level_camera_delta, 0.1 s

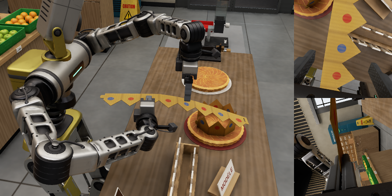R 2 611 877, 5 3 100, 0 100 -3, 1. L 135 564 871, -1 100 0, -9 0 -100, 93. Base. Camera 892, 0 57 82, 100 1 0

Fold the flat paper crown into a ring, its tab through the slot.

R505502495489491500499 L503488511501512504473
